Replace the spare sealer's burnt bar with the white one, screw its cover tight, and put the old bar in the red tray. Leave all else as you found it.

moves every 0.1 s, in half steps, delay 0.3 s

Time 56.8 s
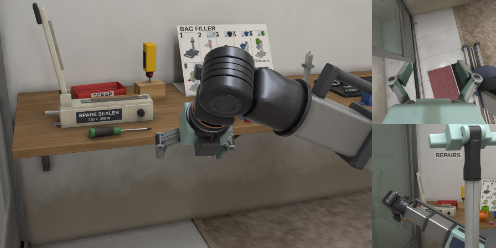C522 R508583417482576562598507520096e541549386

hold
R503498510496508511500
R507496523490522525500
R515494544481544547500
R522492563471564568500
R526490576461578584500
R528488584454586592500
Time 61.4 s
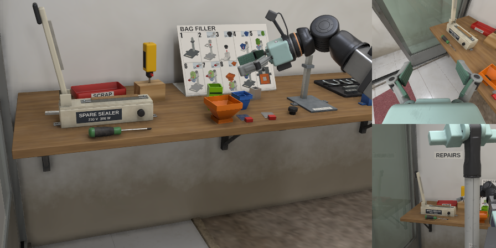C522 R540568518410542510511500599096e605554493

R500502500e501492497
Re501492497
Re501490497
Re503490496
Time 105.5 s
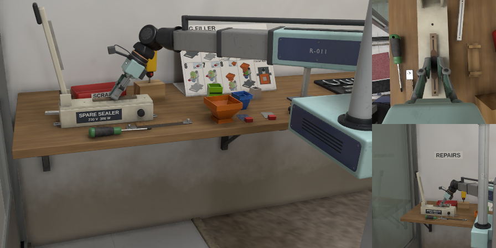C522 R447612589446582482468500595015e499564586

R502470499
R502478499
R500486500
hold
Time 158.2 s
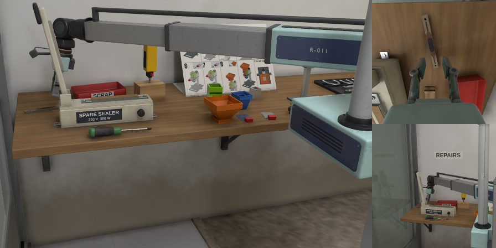C522 R390618611477597492466500594040e425562605

R496510497497494504500
R489528492493482512500
R484544490491474518500
R484550490491474518500
R488548493495480513500
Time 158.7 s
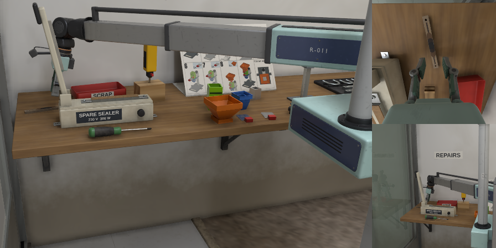C522 R389618611477597491464500593040e425562605

R494544496497490508500
R497534499
hold
hold
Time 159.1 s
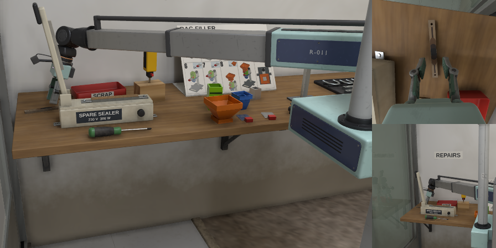C522 R387626609470594483452500588040e426570608

hold
hold
R502500499500500500472
hold
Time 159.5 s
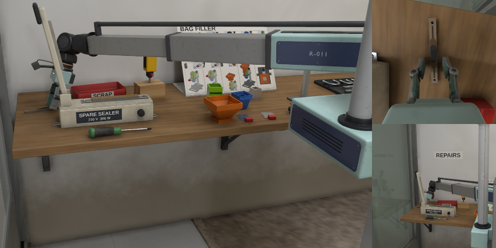C522 R386630609469593482450500587040e426574608

hold
hold
hold
hold
R500486500
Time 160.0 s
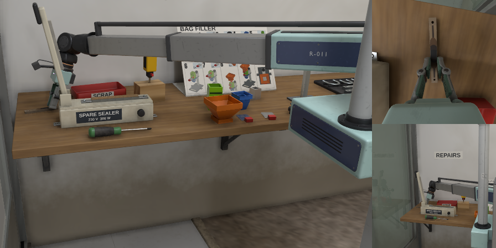C522 R387630609469593482450500587015e426575608

R500460500
R508434512502502499500
R525422528506506499500
R545434551512512501500
R567462572517520503500
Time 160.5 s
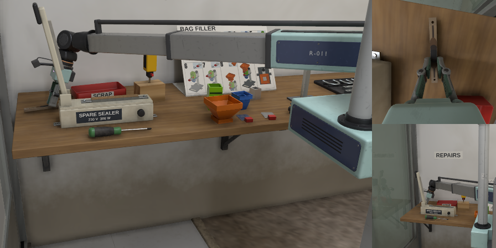C522 R387627609469593482450500587015e426573608

R579484588521524506500
R587496595523526506500
R589498599523524506500
R590498596523524506500
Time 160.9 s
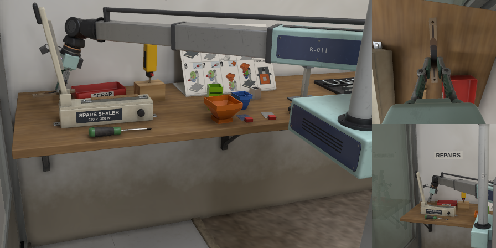C522 R395617618467594491457494590015e433562611

R588498597521526507500
R588498597522526509500
R583500591521524510500
R572500578518520509500
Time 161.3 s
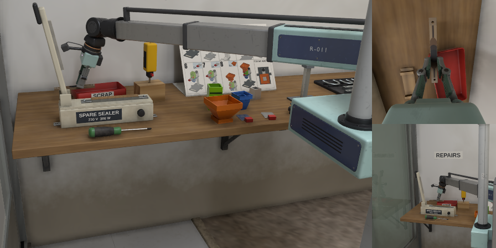C522 R409616635463593509471480594015e449562616

R552500557514514506500
R529500532
hold
hold
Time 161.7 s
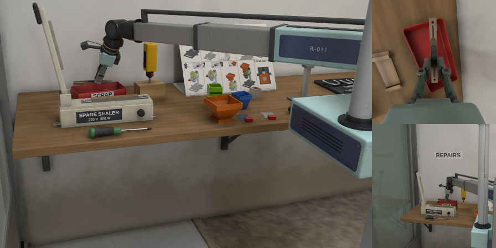C522 R423616650460589524485468594015e464564621

hold
R500522500
R500542500
R500558500
R500556500
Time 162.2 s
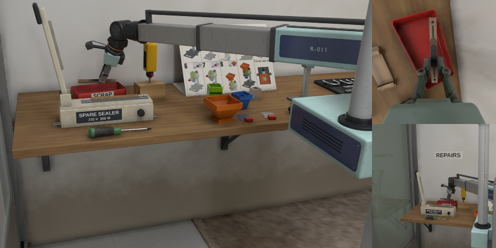C522 R425616653460588527488466593015e468565622

R500544500
R500534500
R502520499
hold
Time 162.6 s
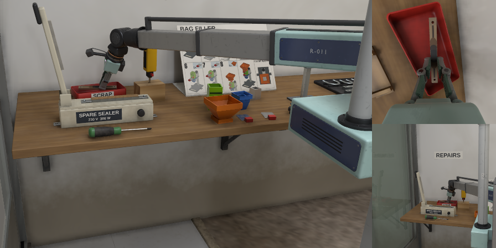C522 R425624653460588527488466593015e468572623

hold
hold
R500500500500500500511
hold
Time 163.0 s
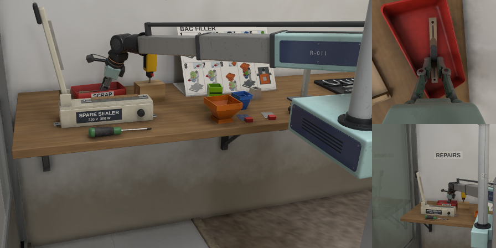C522 R425629653460588527488466593015e468576623

hold
hold
hold
hold
hold
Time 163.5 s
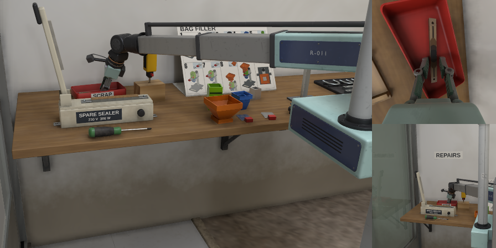C522 R425628653460588527488466593026e468576623

hold
R498484501
R498454501
R500420500496500502500
R502396499492498502500
R504392500480492505500
R506394499464484509500
